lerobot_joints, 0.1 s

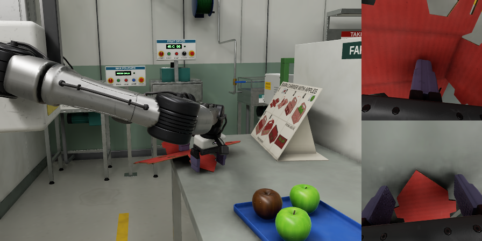R joints 72 19 -88 80 79 -75 -46, 568 -28 875, 0 18 -98, -96 -28 -5, 93. L joints 53 30 -59 97 59 -102 69, 527 152 887, 0 0 -100, -26 97 0, 0. Torso joints 342. Base. Camera 247 -994 1209, 22 96 -18, 97 -23 -2
{"right_j1.pos": 72.3, "right_j2.pos": 19.1, "right_j3.pos": -87.7, "right_j4.pos": 79.9, "right_j5.pos": 79.4, "right_j6.pos": -74.7, "right_j7.pos": -46.5, "right_grip.pos": 99, "left_j1.pos": 52.6, "left_j2.pos": 29.9, "left_j3.pos": -59.0, "left_j4.pos": 96.5, "left_j5.pos": 59.1, "left_j6.pos": -102.0, "left_j7.pos": 69.4, "left_grip.pos": 0, "t1.pos": 341.9, "forward.pos": 0.0, "left.pos": 0.0, "turn_left.pos": 0.0}

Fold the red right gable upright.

{"right_j1.pos": 72.3, "right_j2.pos": 19.1, "right_j3.pos": -87.7, "right_j4.pos": 79.9, "right_j5.pos": 79.4, "right_j6.pos": -74.7, "right_j7.pos": -46.5, "right_grip.pos": 95, "left_j1.pos": 52.7, "left_j2.pos": 29.9, "left_j3.pos": -59.0, "left_j4.pos": 96.5, "left_j5.pos": 59.1, "left_j6.pos": -102.0, "left_j7.pos": 69.4, "left_grip.pos": 2, "t1.pos": 341.9, "forward.pos": 0.0, "left.pos": 0.0, "turn_left.pos": 0.0}
